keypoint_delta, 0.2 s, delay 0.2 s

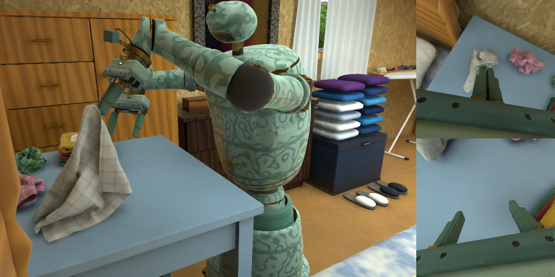R -267 264 922, -18 82 -54, -94 1 34, 80. L -235 137 673, -49 75 -45, -68 -1 73, 2. Base. Camera 1204, 0 30 95, 100 1 0

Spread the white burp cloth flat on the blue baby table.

R500500500500500500500500500 L537462513464472511452473513 B500500500
